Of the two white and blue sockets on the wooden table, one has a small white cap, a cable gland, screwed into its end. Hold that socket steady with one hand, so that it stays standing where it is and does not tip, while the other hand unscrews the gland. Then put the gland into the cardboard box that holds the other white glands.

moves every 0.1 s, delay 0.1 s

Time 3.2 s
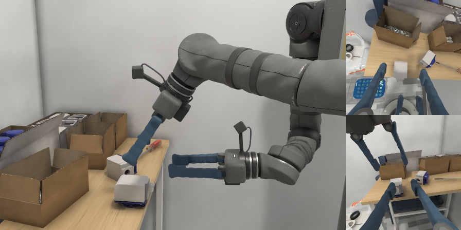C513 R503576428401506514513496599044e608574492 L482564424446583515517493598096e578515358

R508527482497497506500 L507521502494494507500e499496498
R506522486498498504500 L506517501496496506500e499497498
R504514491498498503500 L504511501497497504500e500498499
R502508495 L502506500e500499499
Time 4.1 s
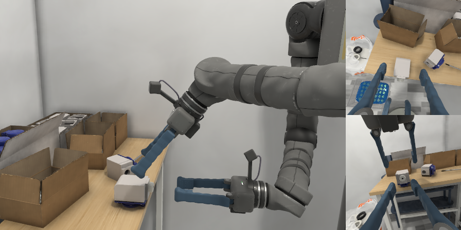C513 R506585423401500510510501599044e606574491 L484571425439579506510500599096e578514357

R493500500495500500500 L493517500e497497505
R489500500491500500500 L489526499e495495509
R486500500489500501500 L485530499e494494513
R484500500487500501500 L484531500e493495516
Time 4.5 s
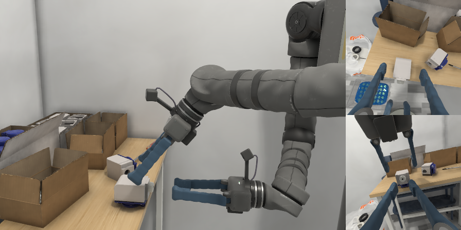C513 R503585423401500510510508599032e603574491 L481577425439579506510500599096e577512360

R484500501487500501500 L483528500500500500484e494497518
R485500501487500501500 L485524501e496502518
R486500501489500501500 L487519501500500500476e498506517
R488500500490500501500 L490516501e499507514
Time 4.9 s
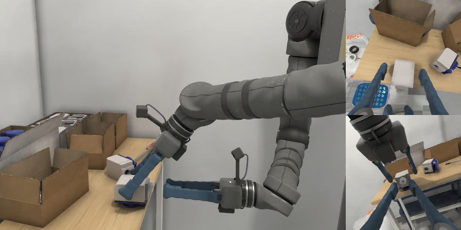C513 R498585423401500510510522597032e598574491 L476586425439579506510500599073e575512366

R491500500490500501500 L492511501
R494499500479500502500 L495507501
R497500500467500503500 L498504500500500500472
R499500500457501505500
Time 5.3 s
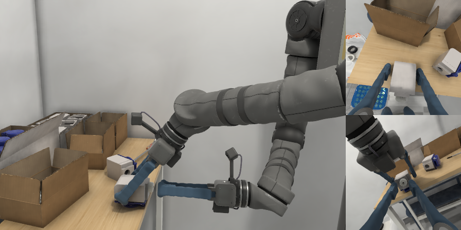C513 R495585423401500510510542590032e595574492 L474589425439579506510500599056e575514369

R500500500452501505500
R500500500450500505500
R500500500452500505500
R500500500466500504500
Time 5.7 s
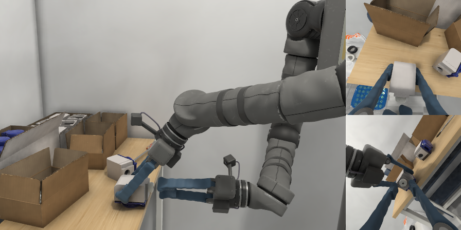C513 R495585423401500511506583556032e591574493 L474589425439579506511500599055e575514369

R500500500481500502500
hold
hold
hold
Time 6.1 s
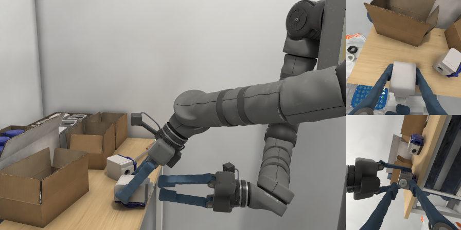C513 R495585423401500510505591541032e590574494 L474589425439579506511500599055e575514369

hold
R494499500
R489499501
R485499502
R485500502
R488500501
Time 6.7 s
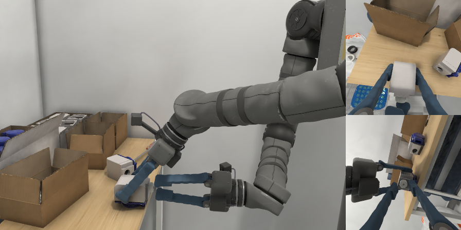C513 R492585423401500511505591541032e588573493 L474589425439579506511500599055e575514369

R492500501
hold
R498500500
R499500500
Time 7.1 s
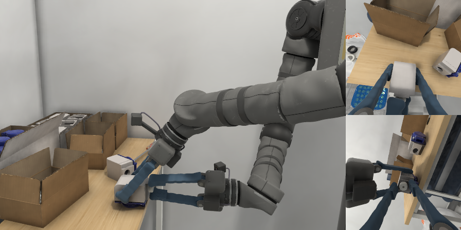C513 R490585424401500511505591541032e586573493 L474589425439579506511500599055e575514369

R499500500499500500483
hold
hold
hold
hold
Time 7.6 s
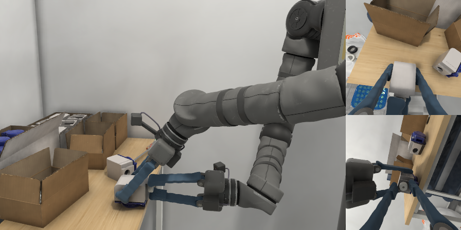C513 R489585424401500510504591541031e586573493 L474589425439579506511500599055e575514369

R500500500
hold
hold
R500500500513500499500
R500500500535500497500
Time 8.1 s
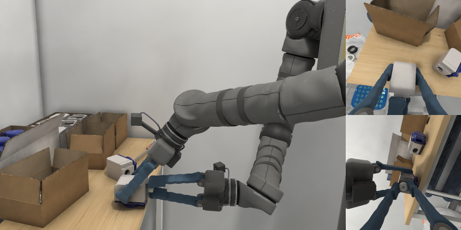C513 R489585424401500510505590543021e586573493 L474589425439579506511500599055e575514369

R500500500555500495500
R500500500567500493500e512502495
R500500500572500492500e513502495
R500500500573500492500
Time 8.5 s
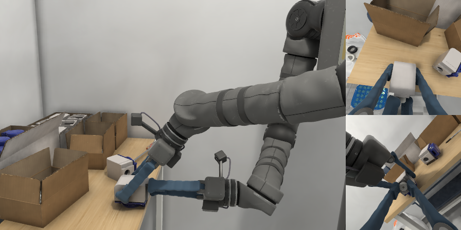C513 R489585424401500510509545589021e590574492 L474589425439579506511500599055e575514369

R500500500574500492500
R500500500573500492500
R500500500574500492500
R500500500574500492500
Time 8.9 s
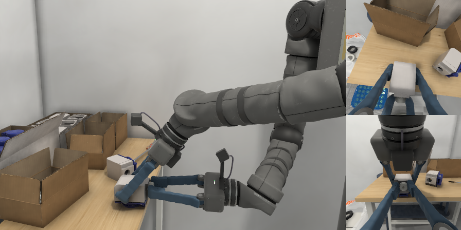C513 R489585424401500510510464593021e595574489 L474589425439579506511500599055e575514369

R500500501574500492500
R500500501574500492500
R500500501573500492500
R500500500573500492500 L500500500
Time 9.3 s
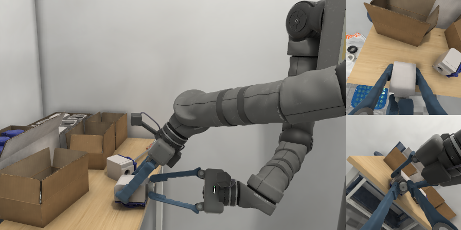C513 R490585424401500510504407537021e601574485 L474589425439579506510500599055e575514369

R500500500573500492500
R500500500574500492500
R500500500574500492500e517497486
R500500500574500492500e509498492
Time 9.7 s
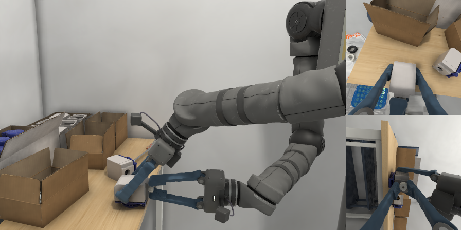C513 R490585424401500510496410457021e608573480 L474589425439579506511500599055e575514369

R500500500574500492500e504499496 L500500500500500501500
R500500500574500492500e502499497
R500500500573501492500e500500499
R500499500573501492500e501500498
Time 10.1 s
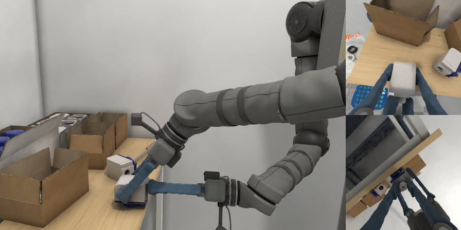C513 R490585424400500510491471405021e609573479 L474589425439579506511500599055e575514369

R500499500561500494500e500500499
R500499500540500496500e501500499
hold
hold
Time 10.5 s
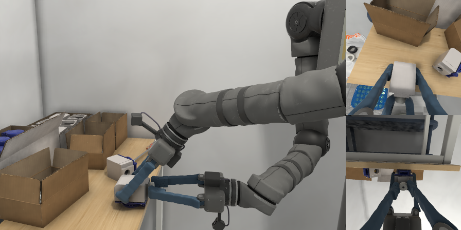C513 R490585424401500510490524404021e609573479 L474589425439579506511500599055e575514369

hold
hold
R500500500500500500510
hold
hold
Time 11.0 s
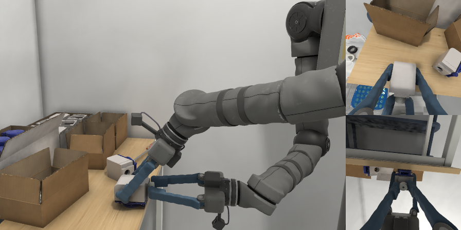C513 R490585424401500510490526404022e609573479 L474589425439579506511500599055e575514369

hold
R500500500496500501500
R500500500475500503500
R500500500451500505500
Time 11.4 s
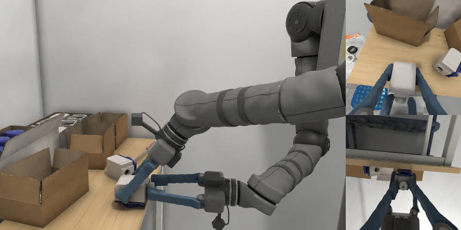C513 R490585424401500510490519402031e609573480 L474589425439579506511500599055e575514369

R500500500432500507500
R500501501424500508500
R500501500421500508500e477502516
R499501500421500508500e476501516
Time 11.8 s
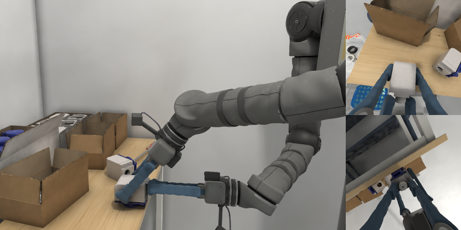C513 R490585424401500510492444418031e603574484 L474589425439579506511500599055e575514369

R499500500420500508500
R500500500420500508500
R500500500420500508500
R500500500420500508500
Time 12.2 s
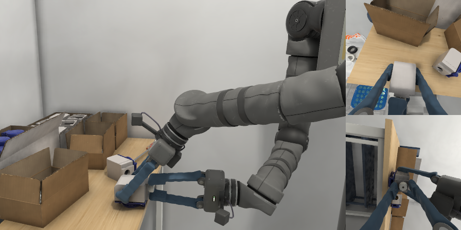C513 R490585424401500510499400492031e596574489 L474589425439579506511500599055e575514369

R499500500420500509500
R499500500420500509500
R500500500420500509500e480497509
R500500500420500508500e480497509
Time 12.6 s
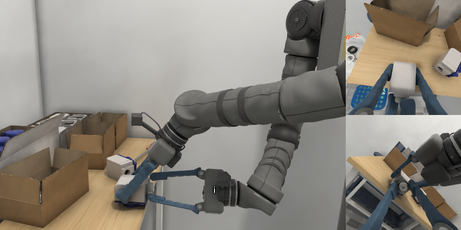C513 R490585424401500510508432573031e590574492 L474589425439579506511500599055e575514369

R500500500420500508500e480497508
R500501500420500508500
R499500500420500508500
R500500500420500508500
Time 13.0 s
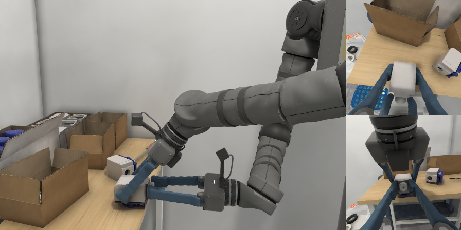C513 R490585424401500510510514598031e584573494 L474589425439579506511500599055e575514369

R499500500420500508500
R500500500420500508500
R500500500420500508500
R500500501424501508483e484496503
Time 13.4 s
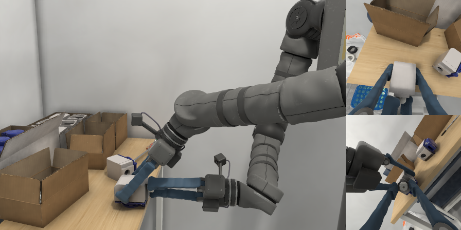C513 R490585424400500510504591540031e580571496 L474589425439579506511500599055e575514369

R499500500444501506500e487496502
R500500500
hold
R500500500500500500500
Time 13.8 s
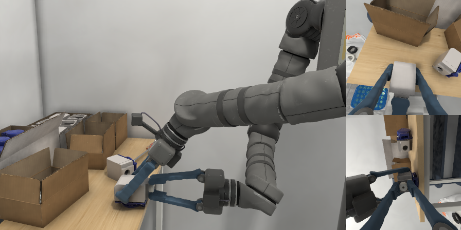C513 R489585424401500511500600504022e577571496 L474589425439579506511500599055e575514369

R500500500524500497500
R500500500549500495500
R501500500568500493504
R501500500576500492500
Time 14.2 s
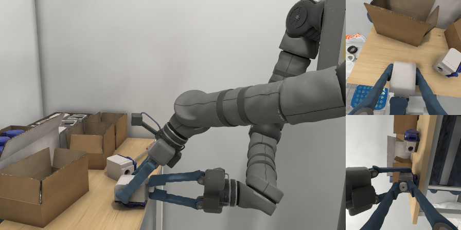C513 R489585424401500511504590543021e579571496 L474589425439579506511500599055e575514369

R501500500579500491500
R501500500580500491500
R501500500580500491500e514503496
R501500500580500492500
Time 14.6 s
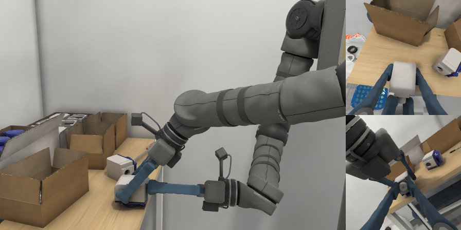C513 R490585424401500510510523597021e584573494 L474589425439579506511500599055e575514369

R501500500580500492500
R501500500580500492500
R501500500580500491500
R501500500580500491500
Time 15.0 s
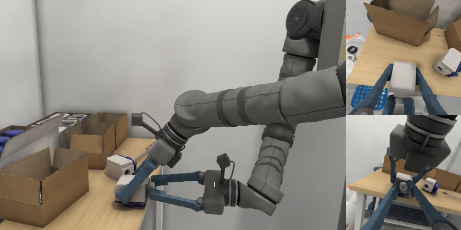C513 R490585424401500510508438578021e589573492 L474589425439579507511500599055e575514369

R501500500580500491500
R502500500580500492500e518502491
R502500500580500492500e518501491
R502500500580500492500e518501490
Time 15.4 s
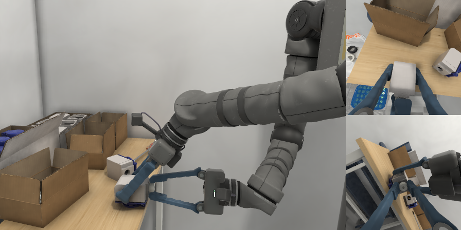C513 R490585424401500510500400501021e595574489 L474589425439579506511500599055e575514369

R502500500580500491500e520500488
R502500500580500491500
R502500499580500491500
R502500499580500492500
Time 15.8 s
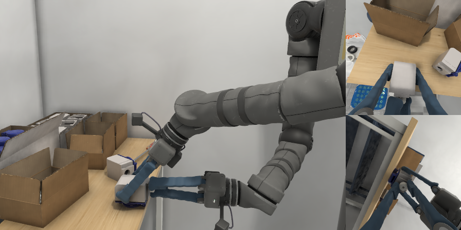C513 R490585424401500510492437423021e602574485 L474589425439579506511500599055e575514369

R502500499580500492500
R502500500576500492500
R502500500556501494500
hold
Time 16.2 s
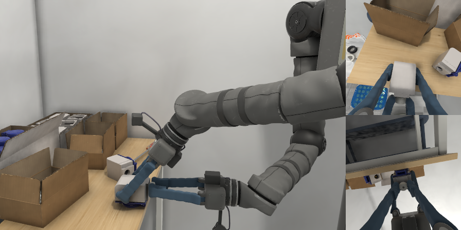C513 R490585424400500510490515402021e609573480 L475589425439579506511500599055e575514368

hold
hold
hold
R502500500500500500500
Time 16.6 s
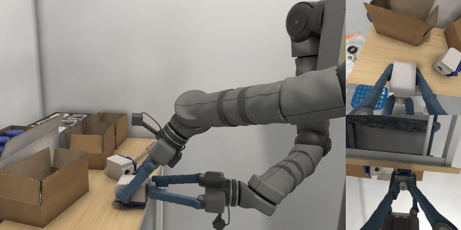C513 R490585424401500510490526404021e610573479 L475589425439579507511500599055e575514368

hold
R500500500
hold
hold
hold
R500500500500500500500
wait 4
R500500500500500500510
hold
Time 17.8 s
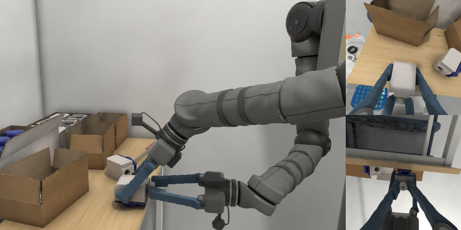C513 R490585424401500510490526404021e610573479 L474589425439579506511500599055e575514369

hold
hold
R501500500486500501500
R501500500462500504500
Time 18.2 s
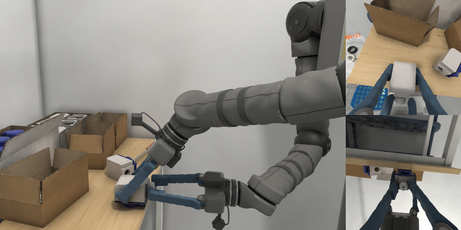C513 R490585424401500510490524403031e610573479 L474589425439579506511500599055e575514369

R501499500440500506500
R501499499427500508500
R500500500422500508500
R500501500421500508500e477502517
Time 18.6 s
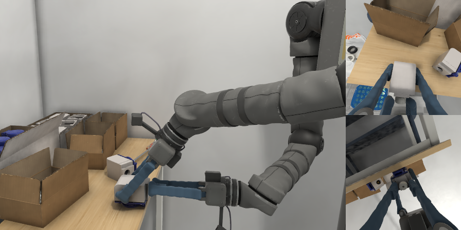C513 R490584423401500510491454412031e605574483 L474589425439579506511500599055e575514369

R499501500420500508500
R499500500420500508500
R499500500420500508500
R499500500420500509500
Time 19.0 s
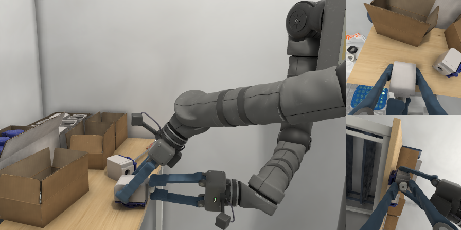C513 R490585424401500511498402481031e597574488 L474589425439579506511500599055e575514369

R500500500420500509500
R500500500420500509500
R499500500420500508500e479498511
R499500500420500508500e479497510
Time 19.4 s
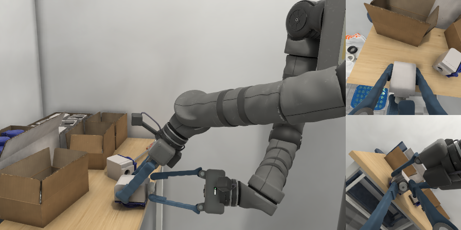C513 R490585424401500510507424565031e591574491 L474589425439579506511500599055e575514369

R499500500420500508500
R499500500420500509500
R500500500420500509500
R499500500420500509500
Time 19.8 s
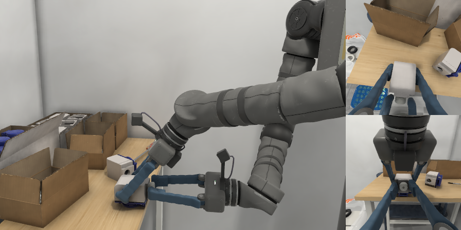C513 R490585424401500510510503599031e585573494 L474589425439579506511500599055e575514369

R500500500420500508500
R499500500420500508500
R499500500420500508500e483496505
R499500500420500508500e482495505
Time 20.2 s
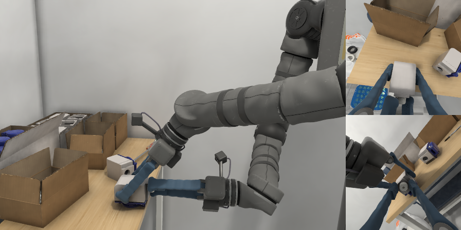C513 R490585424401500510506580559031e581572495 L474589425439579506511500599055e575514369

R499500500433500507483
R499500500457500504500
R500500500479500502500
hold
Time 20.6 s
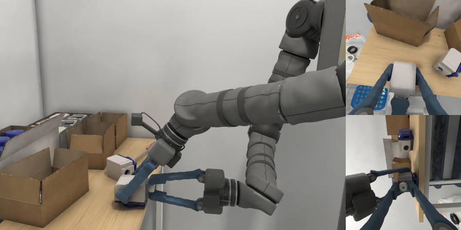C513 R489585424401500510500600505022e577571496 L474589425439579506511500599055e575514369

hold
hold
R500500500514500498500
R500500500537500496500
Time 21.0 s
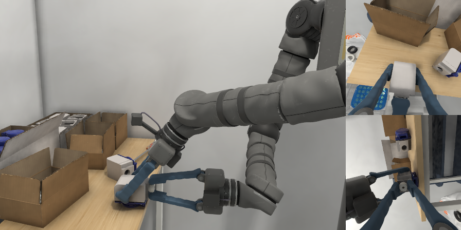C513 R489585424401500510500600506022e577571496 L474589425439579506511500599055e575514369

R500500500559500494500
R500500500573500492500
R501500500578500492500
R501500500580500492500
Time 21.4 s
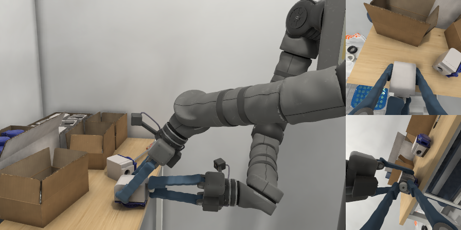C513 R489585424401500510507571570022e581572495 L474589425439579506511500599055e575514369

R501500500580500492500e514503495
R501500500580500492500e514503495
R501500500580500491500e514503494
R501500500580500491500
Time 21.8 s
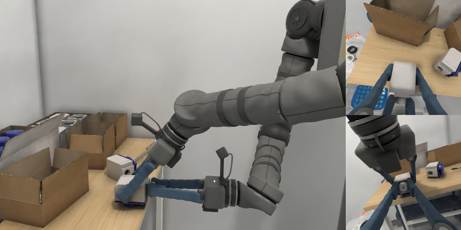C513 R490585424400500510510490599022e586573494 L474589425439579507511500599055e575514369

R501500500580500492500
R501500500580500492500
R501500500580500492500
R501500500580501492500
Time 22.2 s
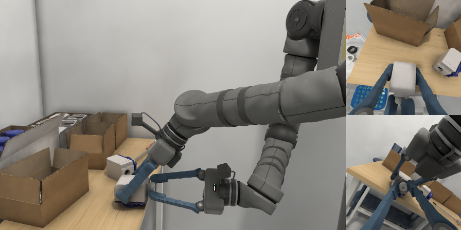C513 R490585424400500510505416554022e592574491 L474589425439579507511500599055e575514369

R501500500580500492500
R502500500580500492500e519501490
R502500500580500492500e519501489
R502500500580500492500e520500488
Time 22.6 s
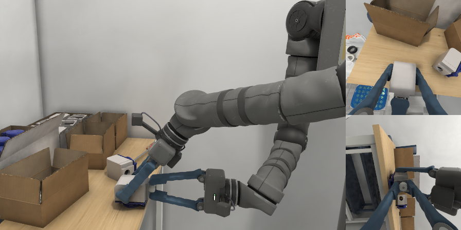C513 R490585424401500510497405468022e598574488 L474589425439579506511500599055e575514369

R502500500580500491500e521499486
R502500500580500491500
R502500500580501491500
R502500500580500492500
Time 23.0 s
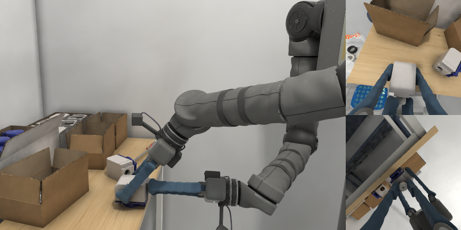C513 R490585424401500510491466406022e605574483 L474589425439579506511500599055e575514369

R502500499567500493500
R502500500544500495500
hold
hold
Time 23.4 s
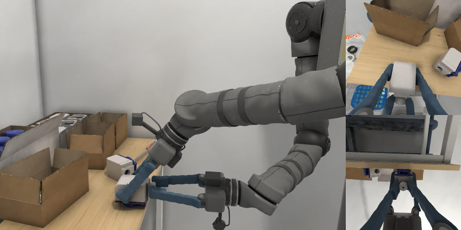C513 R490585424401500510490525404022e610573479 L475589425439579506511500599055e575514368

hold
hold
R500500500500500500500
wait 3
R500500500500500500500
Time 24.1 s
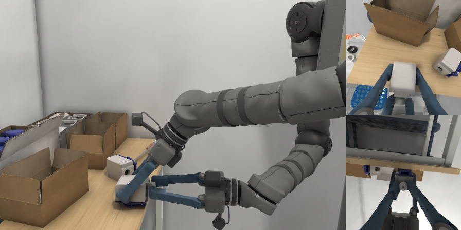C513 R490585424401500510490527404022e610573479 L474589425439579506510500599055e575514369

hold
hold
hold
R500500500500500500510
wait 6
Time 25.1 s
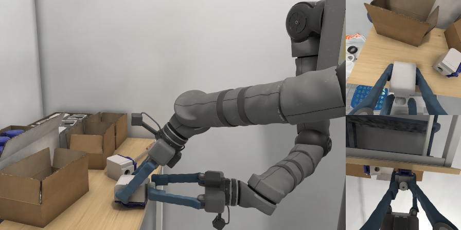C513 R490585424401500510490527404032e610573479 L474589425439579506511500599055e575514369

R501500500483500502500
R501500500459500505500
R501500500438500507500
R500500499426500508500
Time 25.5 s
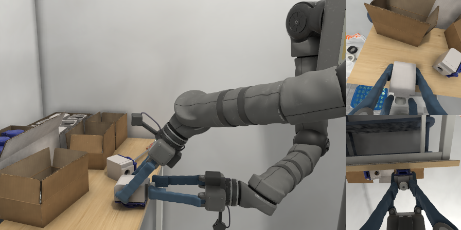C513 R490585424401499510490493401032e608574481 L474589425439579506511500599055e575514369

R500500500422500508500
R500500500420500508500e477502516
R500500500420500508500e476501516
R499500500420500508500
